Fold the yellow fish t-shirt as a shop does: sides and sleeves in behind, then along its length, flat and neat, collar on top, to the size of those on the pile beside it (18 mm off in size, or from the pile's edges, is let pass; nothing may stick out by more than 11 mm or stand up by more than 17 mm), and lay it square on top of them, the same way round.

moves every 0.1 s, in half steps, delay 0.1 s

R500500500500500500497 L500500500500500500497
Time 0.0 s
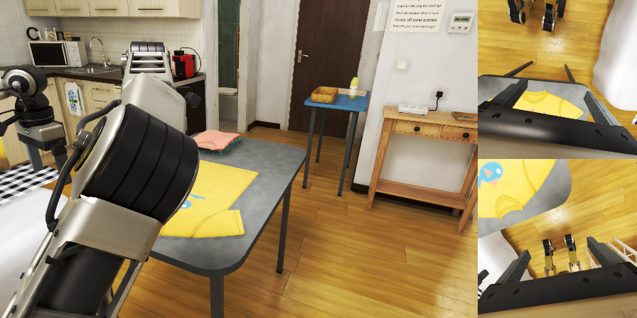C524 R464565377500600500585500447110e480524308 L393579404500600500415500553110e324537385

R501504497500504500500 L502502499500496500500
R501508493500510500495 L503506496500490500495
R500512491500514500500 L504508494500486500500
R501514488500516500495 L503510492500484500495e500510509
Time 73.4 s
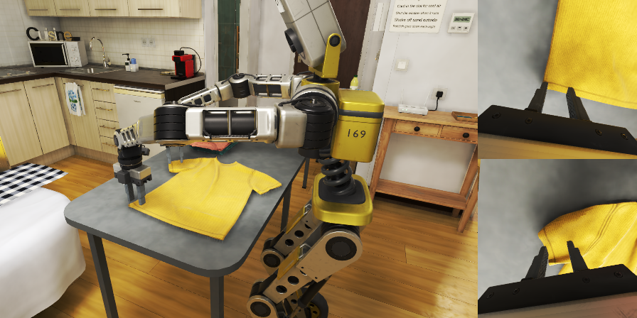C524 R438628528500600500597500524038e504551545 L421628453500600500589500454037e467547404

R500520500 L501518497
R500516500 L499514498
R500508500 L500508500
hold
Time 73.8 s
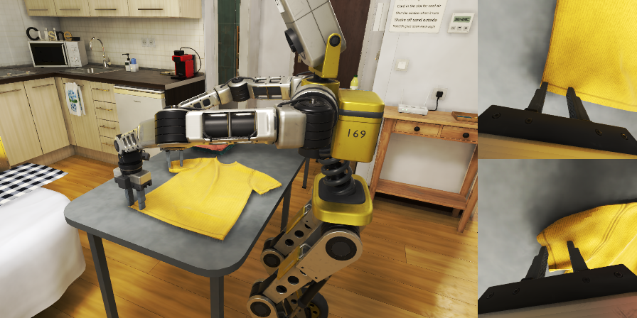C524 R437632528500600500597499524038e503553544 L420632452500600499589500454037e467549405

hold
R500500500
hold
R500504500 L500502500
R500508500 L500506500
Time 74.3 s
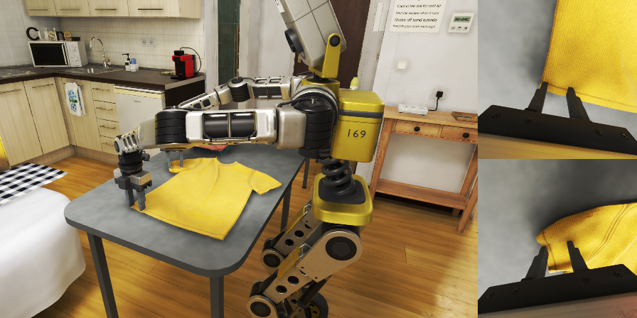C524 R437632528500600500597500524038e503553544 L421632452500600499589500454037e467549405

R500510500
R500510500
R500512500 L500506500
L500508500
hold
L500508500
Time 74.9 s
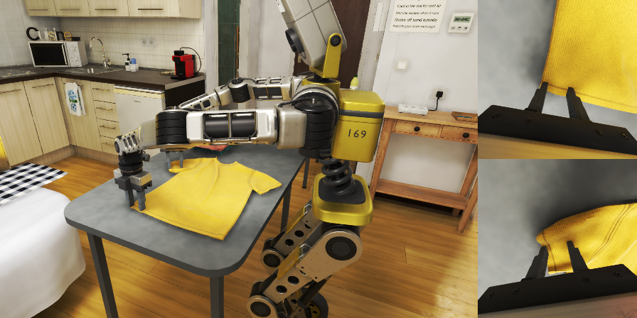C524 R437632528500600500597500524038e503553544 L421632452500600499589500454037e467549405

R500510500
R500510500500500500493 L500510500499500498493
hold
L500508500
L502508499500500500500
R502512499500500500494 L502508499500500500495
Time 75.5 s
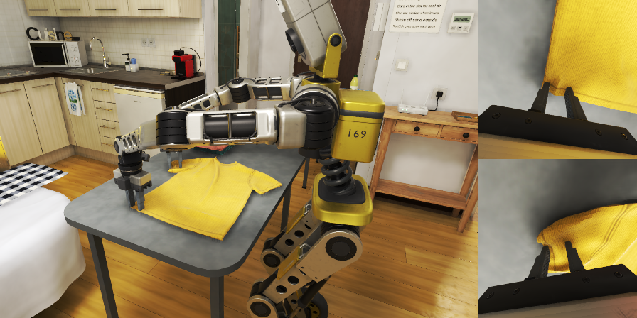C524 R437632528500600500597500524031e503553544 L420632453500600499589500454030e467549405

hold
R503512501499500498494 L500510500499500498494
hold
R500512500499500498494 L502510499500500500494
